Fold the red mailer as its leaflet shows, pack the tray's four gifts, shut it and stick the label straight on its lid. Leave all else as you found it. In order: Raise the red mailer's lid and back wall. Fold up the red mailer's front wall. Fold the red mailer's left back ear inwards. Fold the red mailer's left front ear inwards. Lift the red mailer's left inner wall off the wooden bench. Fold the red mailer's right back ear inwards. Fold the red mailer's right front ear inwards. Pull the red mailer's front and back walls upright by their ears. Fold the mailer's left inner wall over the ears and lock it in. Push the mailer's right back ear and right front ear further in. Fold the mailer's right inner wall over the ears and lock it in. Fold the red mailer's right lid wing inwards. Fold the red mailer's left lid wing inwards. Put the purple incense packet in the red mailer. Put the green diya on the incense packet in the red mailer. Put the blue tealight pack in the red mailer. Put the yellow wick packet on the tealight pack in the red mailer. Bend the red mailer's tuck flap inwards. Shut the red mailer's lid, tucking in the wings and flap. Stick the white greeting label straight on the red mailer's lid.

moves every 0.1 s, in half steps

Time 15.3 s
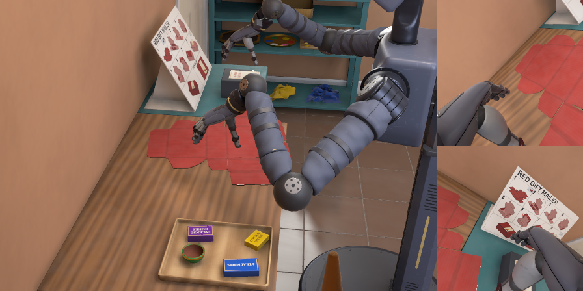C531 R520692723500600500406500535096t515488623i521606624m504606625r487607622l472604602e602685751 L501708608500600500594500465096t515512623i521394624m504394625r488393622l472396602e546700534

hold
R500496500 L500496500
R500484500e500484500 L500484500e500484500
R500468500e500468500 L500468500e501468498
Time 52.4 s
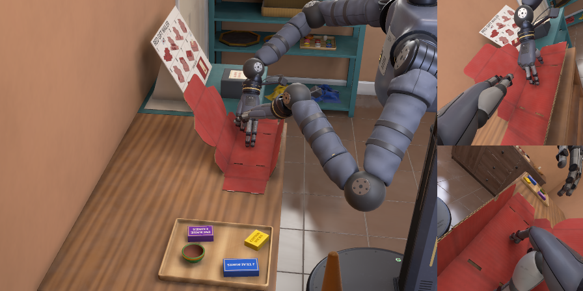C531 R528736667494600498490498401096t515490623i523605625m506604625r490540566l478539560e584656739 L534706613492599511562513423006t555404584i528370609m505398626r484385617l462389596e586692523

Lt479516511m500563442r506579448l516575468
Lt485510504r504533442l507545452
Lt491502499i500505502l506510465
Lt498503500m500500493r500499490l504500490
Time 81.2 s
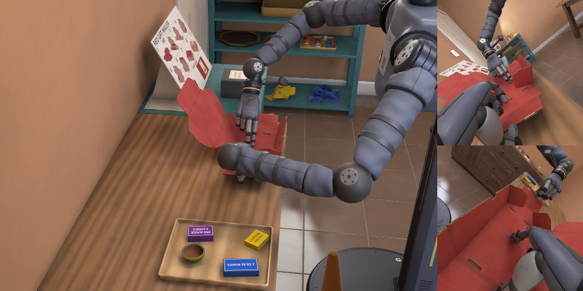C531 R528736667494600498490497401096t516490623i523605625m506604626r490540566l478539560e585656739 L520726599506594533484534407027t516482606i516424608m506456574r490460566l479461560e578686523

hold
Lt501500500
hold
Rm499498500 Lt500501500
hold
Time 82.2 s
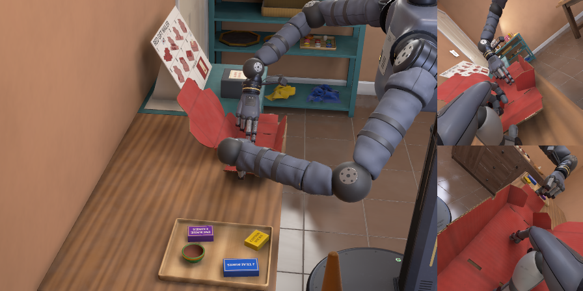C531 R528736667494600499490498401096t516490623i523605625m506604625r490540566l478539560e584656739 L520723600506595532484533407028t516483606i516424608m506456574r490460566l479461560e577685523

L509448546482498503500
L509450556479500504500t501500500
L508456563476500504500
L509464566475500503500
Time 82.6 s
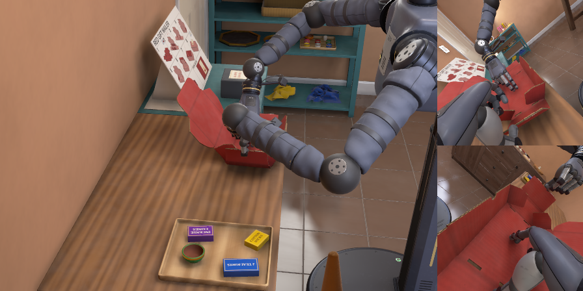C531 R528736667494600499490498401096t516490623i523605625m506604625r490540566l478539560e584656739 L522712611503599517483517403028t516483607i516424608m506456574r490460566l479461560e569681527

L511472573483500502500
L511476576
Rm499498502 L511486573
L509494566
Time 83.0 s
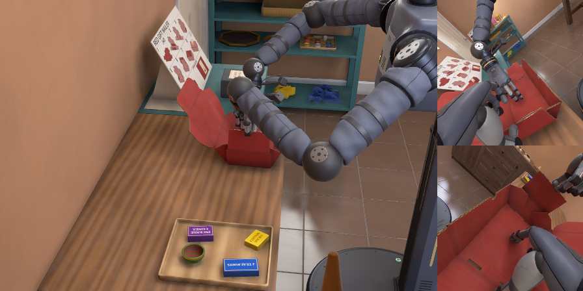C531 R528736667494600499490498401096t516490623i523605625m506605625r490540566l478539560e584656739 L525707626502600509483509402028t516483607i516424608m506456574r490460566l479461560e562680537

L505498548t500499500
hold
L494502475
L487504436
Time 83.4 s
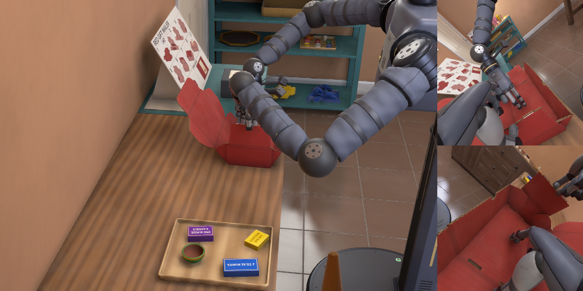C531 R528736667494600498490497401096t516491623i523605625m506605626r490540566l478539560e584656739 L526706630502600509483510402027t516482607i516424608m506456574r490460566l479461560e561680540

L484510418
L482516417
Rm500497500 L483514425e523488449
L486504435e518484455
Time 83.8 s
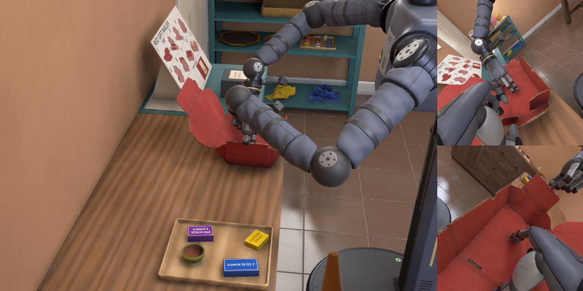C531 R528736667494600498490497401096t516491623i523605625m506604626r490540566l478539560e585656739 L523709612502599510483510402027t516482607i516424608m506456574r490460566l479461560e566679528

L487472443
L491448454
L494462475t500501500
Rm499497501 L498488493
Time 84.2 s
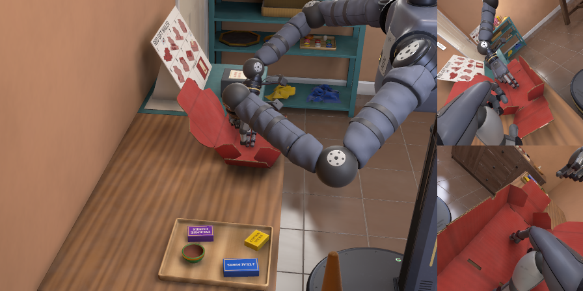C531 R528736667494600499490498401096t516490623i523605625m507605625r490540566l478539560e584656739 L521701602502599510483510402027t516482607i516424608m506456574r490460566l479461560e567674522

L497500500
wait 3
Rm499497502
hold
hold
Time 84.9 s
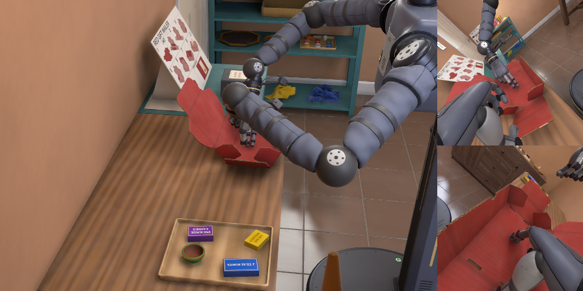C531 R528736667494600498490498401096t516490623i523605625m506604625r490540566l478539560e584656739 L521701602502600510483510402028t516483607i516424608m506456574r490460566l479461560e567674522

hold
hold
hold
hold
hold
hold
Rm499497501
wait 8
Rm499497500
hold
hold
hold
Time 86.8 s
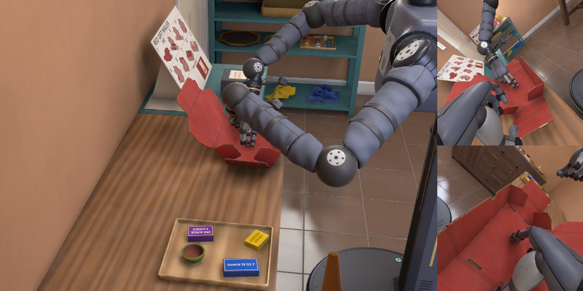C531 R528736667494600499490498401096t516490623i523605625m506605625r490540566l478539560e584656739 L521701602502600510483510402028t516483607i516424608m506456574r490460566l479461560e567674522

hold
Lt501502505i500495507m500500507
Rm499497502 Lt502510514i502485516m499492528
Lt501520516i505476515m499465546
Lt497525511i506479508m500442541
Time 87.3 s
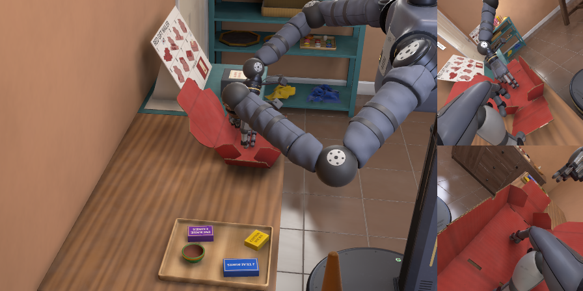C531 R528736667494600498490498401096t516490623i523605625m506604625r490540566l478539560e584656739 L521701602502600510483510402064t518498622i519402624m505437615r490460566l479461560e567674522

Lt499519503i505490502m501452521
Lt498509499i503496499m501470503
Lt499503499m501488499
hold
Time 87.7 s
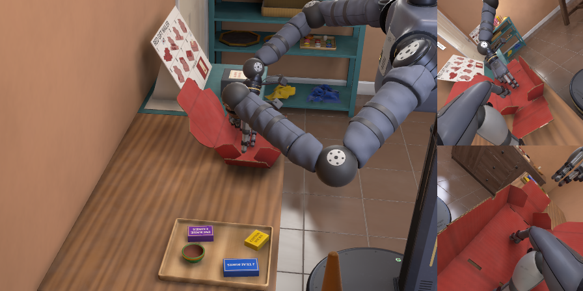C531 R528736667494600498490498401096t516490623i523605625m506604625r490540566l478539560e584656739 L521701602502600510483510402096t515512623i523398626m506395625r490460566l479461560e567674522

R502516504 L497502503t499494501i501500500m500504500
R503488505 L503510525t500484502i501508500m500513501
R505452504e502462514 L511518553497500500500t500485501i500509499m500513500
R504422501t499499501m501500500e503450518 L517522568493500502500t500495500i500508499m500510500
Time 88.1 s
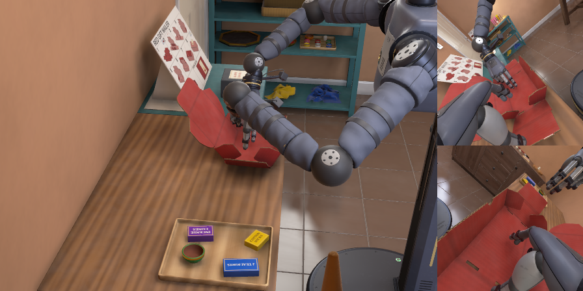C531 R529730667495600499490498401095t518493623i523605625m505602626r490540566l478539560e585653740 L522704610502600508483508402075t515497625i524408626m506407625r490460566l479461560e566675525

R512416502500502500500t497497500m501502499e509452520 L518520571493500502500t500497500i500501499
R523426513497510497500t497497500e528458533 L519520572494500501500t500497500i500501500m500501500
R532440531493520497500m500502499 L518522571493500502500t500490500i500503500m500503500r500500498l500500499
R539452547491528495500 L516524569493500502500t500499500i500502500m500501500r499500500l501500500
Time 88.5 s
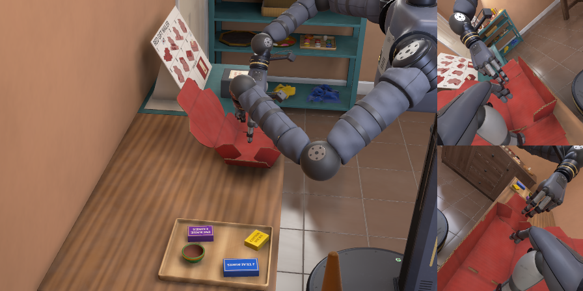C531 R534714672496600496479495402096t515489623i523605625m506604625r490540566l478539560e591643748 L526709625501600503483503401067t515492625i524410625m506411625r490460565l479461559e561679536

R543460555488532496500 L517524568494500501500
R531476538491522495500 L515530564r500500501
R513490513497508497500 L512538558
L505558538
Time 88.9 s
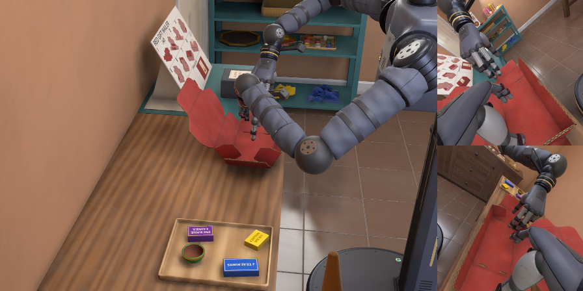C531 R540710678497600492466491406096t515489623i523605625m506605625r490540566l478539560e604641755 L529716639501600500483501401070t515495625i524410625m506411625r490460566l479461560e559682547

L502574514
L500582503
L502580501
L502560501
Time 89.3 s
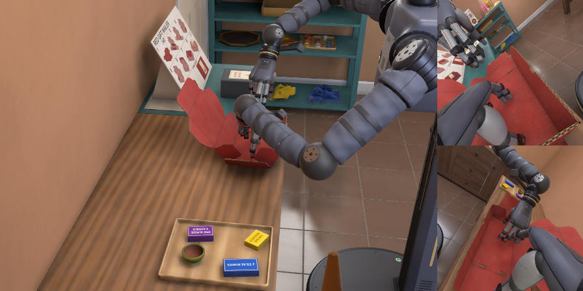C531 R540710678497600492466491406096t515490624i523605625m506605625r490540566l478539560e603641755 L530734640501600501483501401070t515495625i524410625m506411625r490460566l479461560e563688550

L500536500
L498522499
L501522498
L501524496
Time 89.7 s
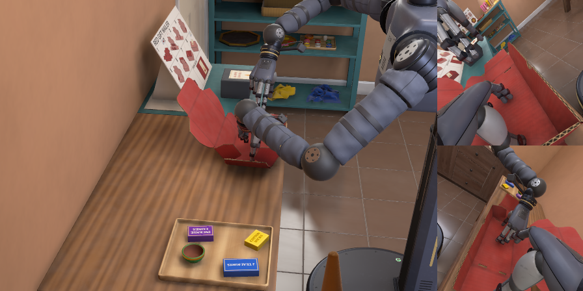C531 R540710678497600492466491406096t515490624i523605625m506605625r490540566l478539560e603641755 L529736641500600501483501401071t515497624i524410625m506412625r490460566l479461560e564689551

hold
Lt499498500m500498501
Lt499497500
hold
Li500501500m500498501
R494502501 Lm500497501
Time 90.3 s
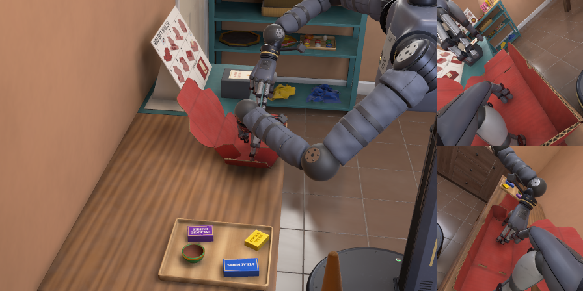C531 R540710678497600492466491406096t515490624i523605625m506605625r490540566l478539560e603641755 L529736641500600501483501401071t516497624i524410625m506412625r490460566l479461560e564690551

R490504502 Lt498496500
hold
Lt498496501m500497502
hold
Lt498496501
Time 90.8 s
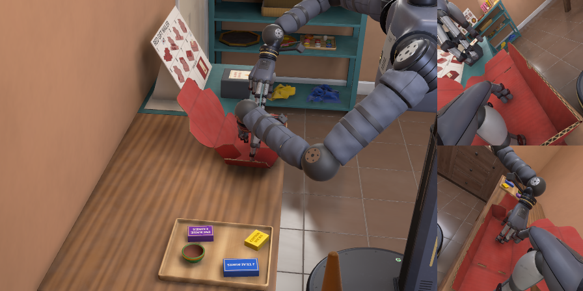C531 R539710678497600492466491406096t515490624i523605625m506605625r490540566l478539560e603641755 L529736640500600501483501401071t516497625i524411625m506411625r490460566l479461560e564690550

L501524496
Rt509505502i501504499m500501500r500500501 Lt498495500m500496501
Rt538528500i501512495m500511499r500499511l500500502
Rt557557486i502527484m499528493r498515540l499502520
Rt547581465i503534475m499536486r493561552l490531543
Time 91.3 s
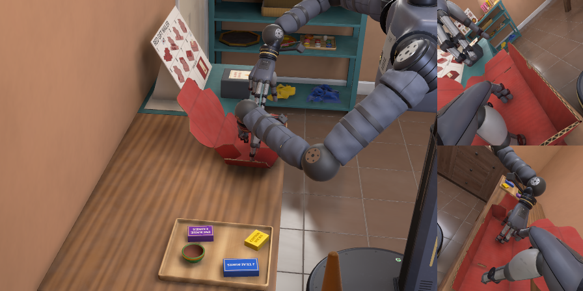C531 R539710678497600492466491406087t554515623i525617619m506618624r490539582l478538565e603641755 L529736640500600501483501401070t515496624i524411625m506411625r490460566l479461560e564690550

Rt508585453i502524481m498530483r493596525l483569533
Rt483561463m499517488r495588490l482579503 Lm500496501
Rt483528482i500505494m499509492l487552483 Lt497495500
Rt487508498i500501499m500501499l496520485
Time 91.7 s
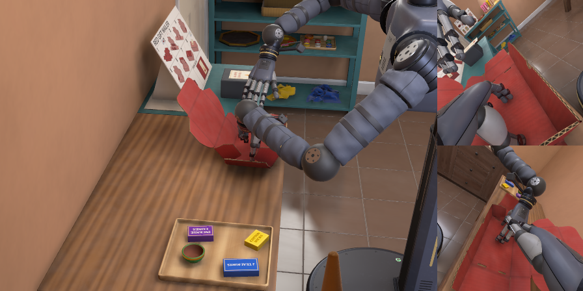C531 R539710678497600492466491406028t562600575i526639602m504649607r483641602l460617591e603641755 L529736640500600501483501401070t515496624i524411625m506411625r490460566l479461560e564690550

Rt494496507i501492507m500465518r501488509l499501499
Rt491489513i502481514m500411509r504435521l504469516 Lt497494501
Rt484483515i503481513m501398465r506400489l515428505
Rt479483511i502481509m501434442r506416447l518423469
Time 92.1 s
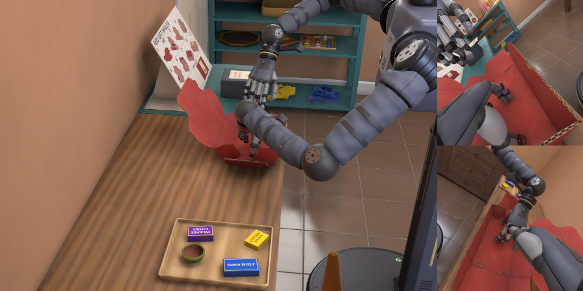C531 R539710678497600492466491406000t550591589i528619618m505561613r487576619l467585604e603641755 L529736640500600501484501401070t515496625i524411625m506411625r490460566l479461560e564690550

Rt482490505m501478455l511452452 Lm500496501
Rt492493502m500498485l506489464
Rt498497500m500500493l503501487
R495502503500502500500t500497501r500501495l501501496
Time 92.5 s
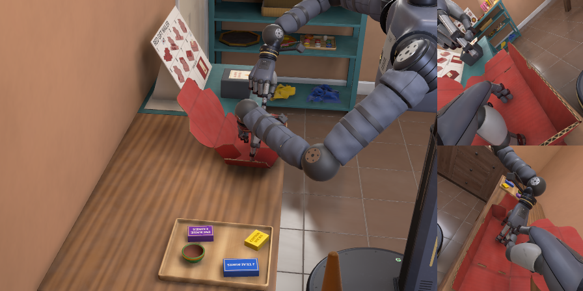C531 R539710678497600492466491406000t533580594i529609621m505540568r490536563l478537556e603641755 L529736640500600501484501401070t515496625i524411625m506411625r490460566l479461560e564690550

R478514531494514501500
R455528572487528503500r500500498 Lt497494500
R445536597485538503500r500500499e534518512
R441538602485540503500
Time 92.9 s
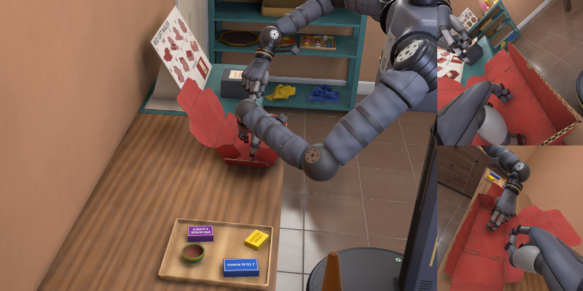C531 R532714691493599486450484415000t533578595i529609621m505540564r490537559l478538555e609644757 L529736640500600501484501401070t515496625i524411625m506411625r490460566l479461560e564690550

R440538600486540504500r500501499
R441540599486542504500
R439554572489532504500 Lt497494499
R439576531495516503500
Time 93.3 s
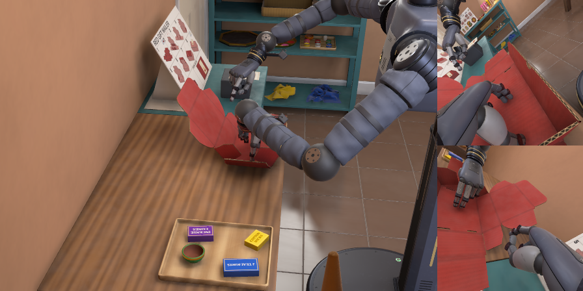C531 R519723710485596478429474435000t533578595i529609621m505540564r490538559l478538555e611652756 L529736640499600501484501401070t515496624i524411625m506411625r490460566l479461560e564690550

R463576491499506502500
R502560466e488526486 Lt497494500
R522532466e503504500
R526508477500502500500
